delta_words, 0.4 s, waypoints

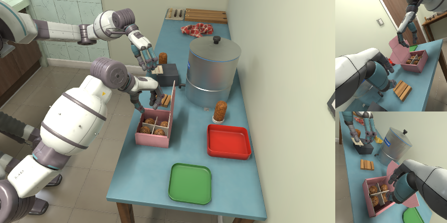R -56 588 662, 10 99 3, 79 -10 60, 28, tips 21 34 153, 30 82 155, 6 82 155. L -75 580 925, 26 93 -27, -63 38 68, 26, tips 21 -35 153, 30 -81 154, 6 -81 154. Base. Camera 759, 2 68 73, 100 -4 0

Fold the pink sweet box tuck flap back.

R right 18 up 74 away 9 tipaway 3 cw 21 tipright 6 close 4t500503500i500497500m500498500 L right 0t500500500i500500500m500500500
